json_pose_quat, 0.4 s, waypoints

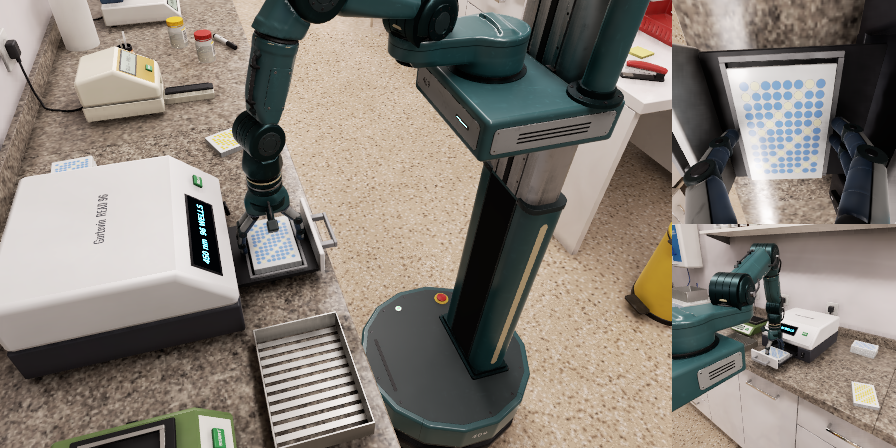R 504 100 51, 0 0 -100, 100 0 0, 93, tips 0 -54 122, 10 53 123, -10 53 123. Camera 570 780 702, -20 -71 -67, -96 27 0
{"arm": {"position": [0.504, 0.100, 0.051], "rotation": [0.000, -0.705, -0.709, 0.000], "gripper": 0.093, "thumb": [0.000, -0.054, 0.122], "index": [0.010, 0.053, 0.123], "middle": [-0.010, 0.053, 0.123]}}

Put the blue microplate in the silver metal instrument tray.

{"arm": {"rotation": [0.000, -0.704, -0.710, -0.001], "gripper": 0.068, "thumb": [0.000, -0.038, 0.124], "index": [0.010, 0.040, 0.125], "middle": [-0.010, 0.040, 0.125]}}
